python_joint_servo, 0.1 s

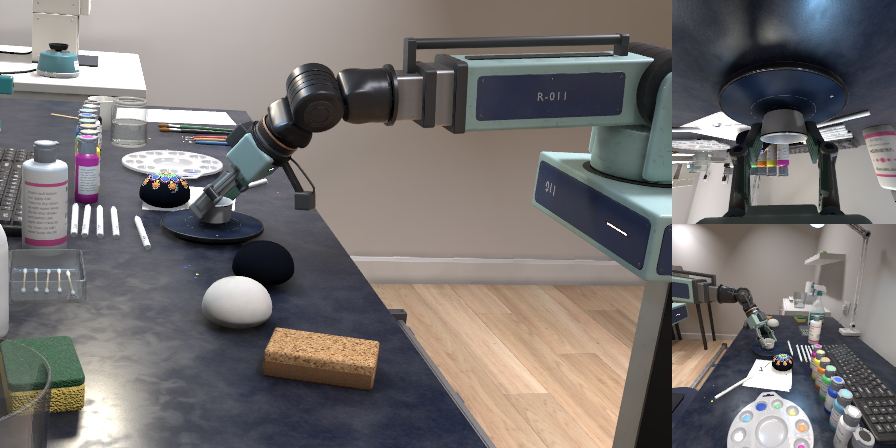R joints 0 85 20 20 -27 -54 -135, 666 -89 42, 52 -37 -77, 58 81 0, 52. Torso joints 523. Camera 822 1215 419, -24 -93 -29, -97 22 10
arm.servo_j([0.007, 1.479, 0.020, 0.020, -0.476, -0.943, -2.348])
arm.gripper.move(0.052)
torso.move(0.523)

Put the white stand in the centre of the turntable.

arm.servo_j([0.007, 1.467, 0.021, 0.021, -0.480, -0.933, -2.341])
arm.gripper.move(0.049)
